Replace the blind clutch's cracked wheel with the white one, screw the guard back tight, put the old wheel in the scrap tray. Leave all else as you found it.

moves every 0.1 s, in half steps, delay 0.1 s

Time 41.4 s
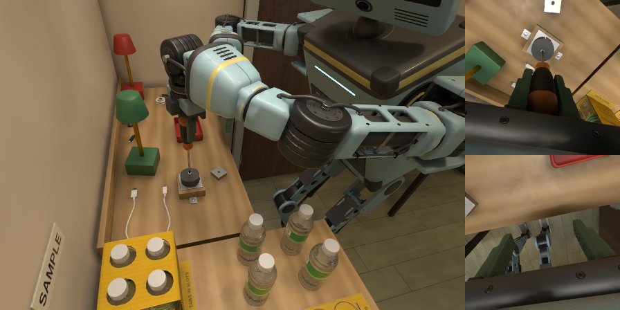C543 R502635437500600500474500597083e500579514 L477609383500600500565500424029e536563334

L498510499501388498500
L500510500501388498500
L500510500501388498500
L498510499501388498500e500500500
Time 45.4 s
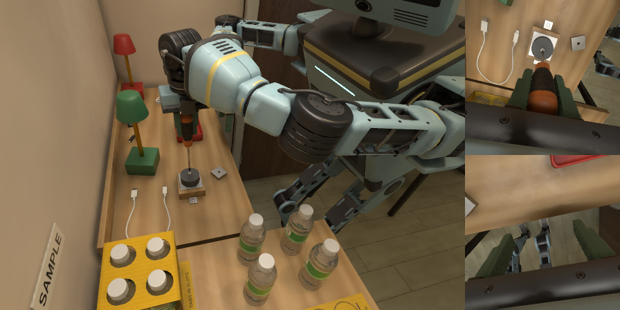C543 R502635437500600500474500597083e500579514 L477606383500600500599500511029e536562335

L500510500500560500500
L500510500
L500512500500490500500
L500512500500472500500e502502496
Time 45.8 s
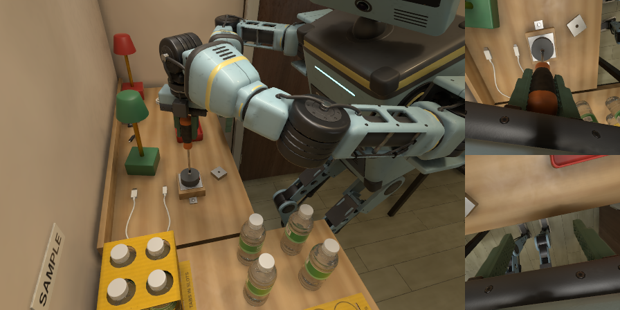C543 R502635437500600500474500597083e500579514 L477608383500600500599500486029e536564334

L500512500501450498500e501498498
L498512499501428498500
L498510499501412498500
L498510499501400498500
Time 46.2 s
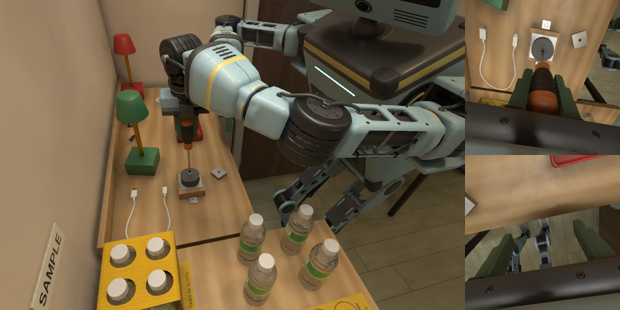C543 R502635437500600500474500597083e500579514 L477609383500600500596500529029e536563334

L500510500501396498500e501500498
L500510500500396500500e502500496
L500510500501396498500e501500498
L499510497501394498500e502502496
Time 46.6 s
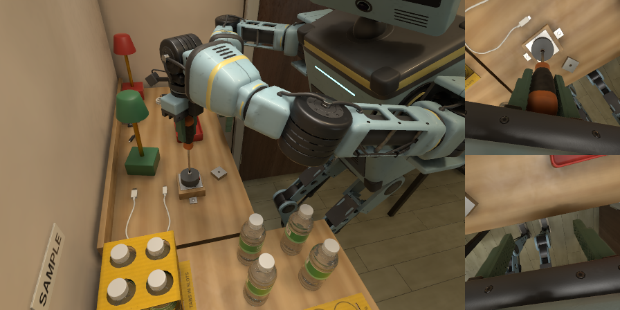C543 R502635437500600500474500597083e500579514 L477609382499600500549501587029e536563334

L501510498501394498500e498502499
L501510498501396498500e498502499
L500510500501396498500e501500498
L500510500501394498500e501502498
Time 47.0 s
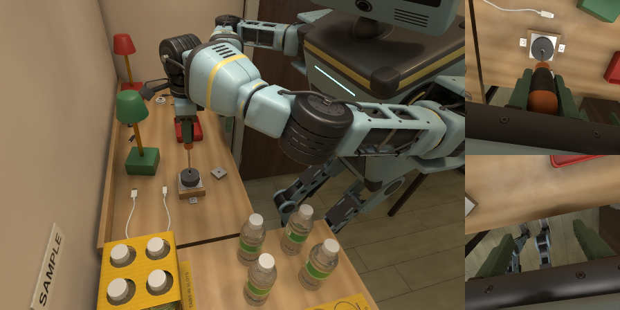C543 R502635437500600500474500597083e500579514 L477609382500600500463500593029e537561334

L500510500501394498500e502502496
L502510501501396498500e503504495
L502510501500396500500e503500495
L500510500501402498500
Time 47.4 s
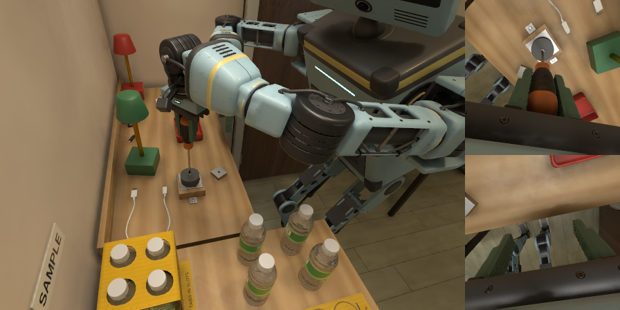C543 R502635437500600500474500597083e500579514 L477609382500600500413500549029e537561334

L500510500501438498500
hold
hold
hold
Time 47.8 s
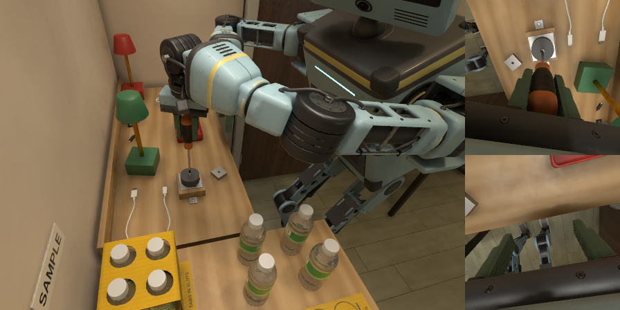C543 R502635437500600500474500597083e500579514 L477609382500600500401500514029e537561334

L500506500501506498500
L500498500501512498500
L503486499500512500500
L512470497500510500500
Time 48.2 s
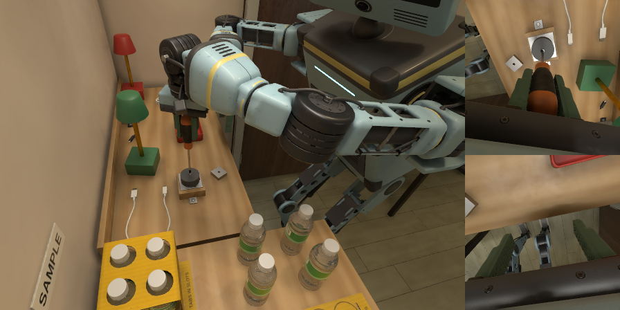C543 R502635437500600500474500597083e500579514 L477608382500600500402500520029e537561334

L538462494
R501500498 L564464491
R497500492 L589474485e531478431
R490500480 L608484483
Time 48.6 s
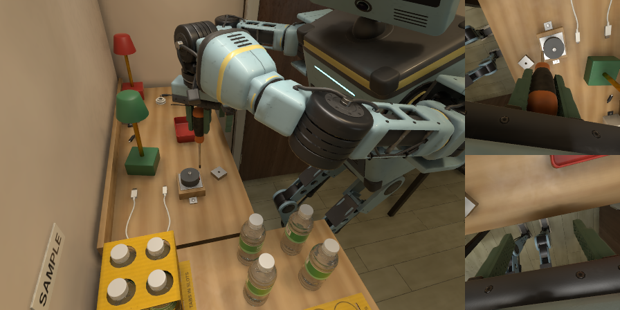C543 R502635437500600500474500597083e500579514 L487601381500600500403500523029e539557327

R479500452 L617492483501500498500
R466500424 L617494483
R455502405 L618498481501500498500
R450502396 L615500482e542490445
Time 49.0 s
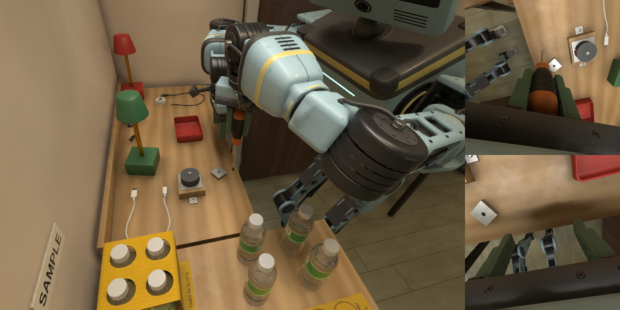C543 R496635424500600500474500597083e496580504 L513599377500600500403500523029e548555311

R451502394 L604502486
R451502394 L590504488
R449506393 L559502493
R450508396 L529500496
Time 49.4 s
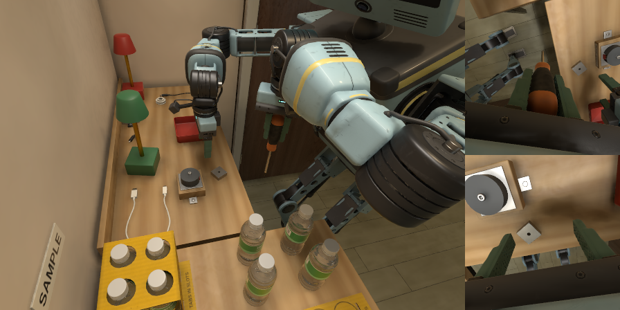C543 R484636398500600501474499597083e491581475 L535600374500600500403500524029e557554300

R458512411 L510500498
R468514433 L502500501500500500500
R482510464 L501500503
hold
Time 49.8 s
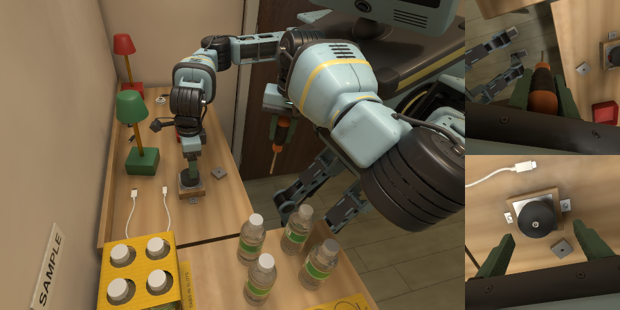C543 R477638383500600501474499597083e492581460 L536600373500600500403500523029e558554300

R500500500498500499500
L500500500
hold
R498504499
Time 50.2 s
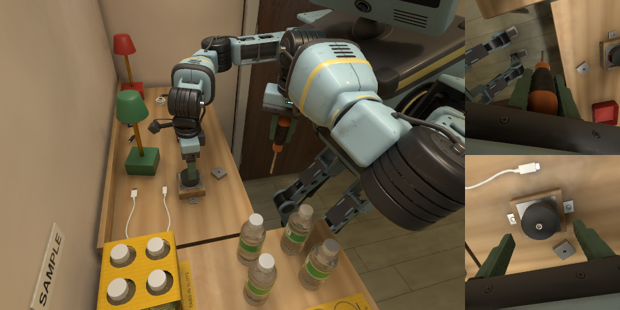C543 R477638383500600500474500597083e492581459 L536600373500600500403500524029e558554300

R499516497
R500532496
R500544496500502500500
R500546496
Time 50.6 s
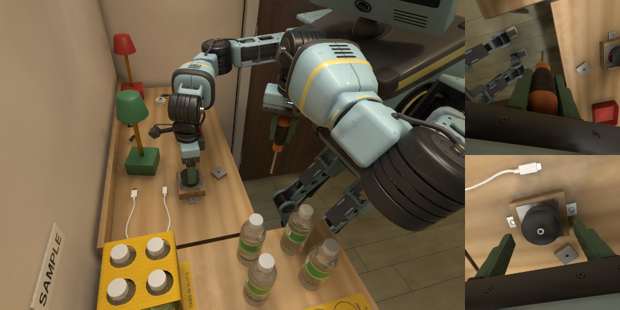C543 R477645382500600500475500597083e493585458 L536600373500600500403500523029e558554300

R501536498
R500522500
R500512500
hold
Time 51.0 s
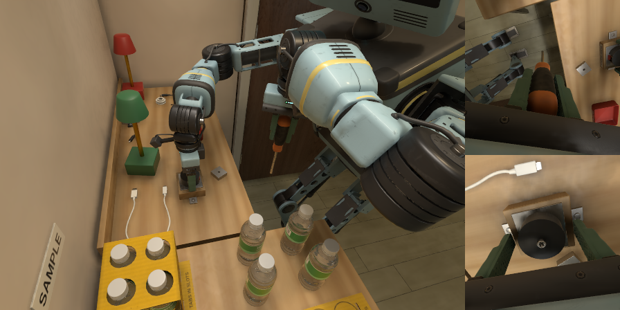C543 R477650382500600500475500597083e493587457 L536600373500600500403500523029e558554300

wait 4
R500498500
hold
hold
hold
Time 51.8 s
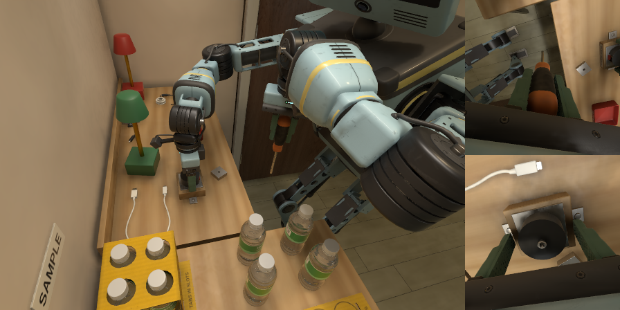C543 R477650382500600500475500597083e493587457 L536600373500600500403500523029e558554300

R500500500500500500493
hold
R501500498500500500493
hold
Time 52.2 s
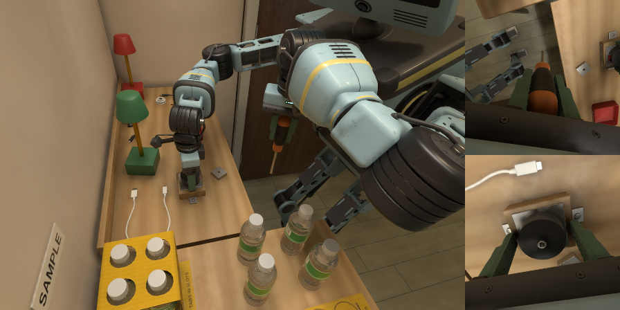C543 R477650382500600500475500597070e493587457 L536600373500600500403500524029e558554300

R500500500500500500493
hold
R500500500500500500493
R500500500
